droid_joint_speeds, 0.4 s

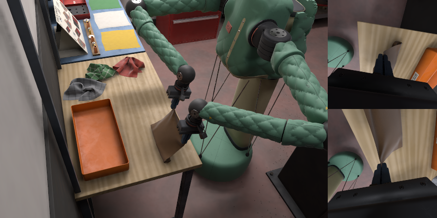R joints 90 5 -102 112 -106 84 24, 550 226 969, 21 -2 -98, 98 -7 21, 2. L joints 88 84 -102 130 71 -71 -44, 573 445 960, 20 -1 -98, 98 -7 20, 2. Torso joints 733. Base. Camera 967 1176 2011, -25 -65 -72, -95 31 5

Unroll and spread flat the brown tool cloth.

[-0.04, -0.06, -0.10, 0.06, -0.18, 0.01, 0.16, 1.00, -0.10, 0.07, -0.05, 0.08, -0.22, 0.16, 0.08, 1.00, 0.000, 0.000, 0.000, 0.000]
